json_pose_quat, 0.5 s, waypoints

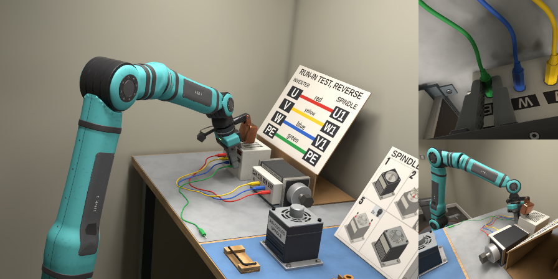R 729 338 856, 34 -3 -94, 9 100 0, 11. Camera -230 -1234 1538, 45 84 -31, 89 -45 8
{"arm": {"position": [0.729, 0.338, 0.856], "rotation": [0.175, 0.045, 0.984, -0.009], "gripper": 0.011}}

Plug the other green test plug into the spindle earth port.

{"arm": {"position": [0.726, 0.338, 0.862], "rotation": [0.178, 0.045, 0.983, -0.010], "gripper": 0.022}}
